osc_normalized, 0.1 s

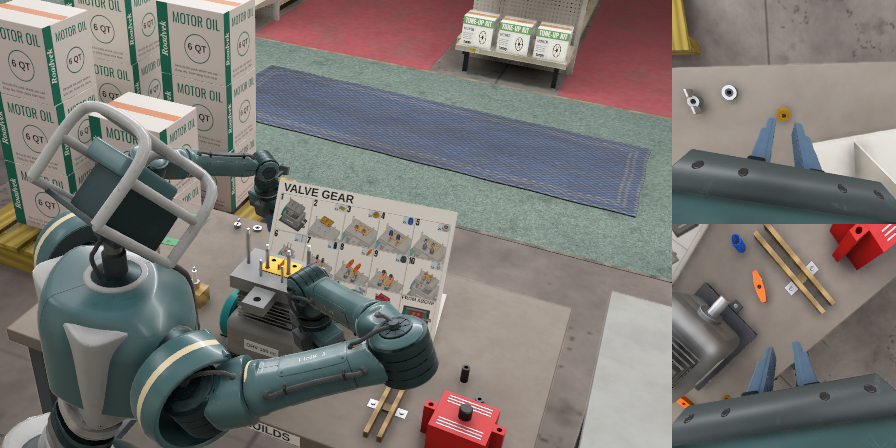R 365 -118 142, 21 0 -98, 1 -100 0, 24. L 613 430 58, 21 5 -98, 26 -96 0, 24. Base. Camera -317 -991 1165, 52 66 -54, 80 -60 5

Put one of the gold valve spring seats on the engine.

[0.000, 0.000, 0.000, 0.000, 0.000, 0.000, 0.56, 0.006, 0.001, -0.038, 0.000, 0.000, 0.000, 0.56, 0.000, 0.000, 0.000]
